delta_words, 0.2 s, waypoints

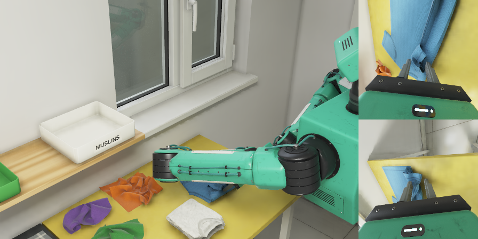R 336 1100 1532, -43 82 38, 61 57 -55, 32. L 167 1086 1408, -43 82 38, 60 57 -56, 40. Base. Camera 1907, 0 49 87, 100 0 0

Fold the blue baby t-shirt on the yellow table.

R near 1 close 7 L down 1 close 7
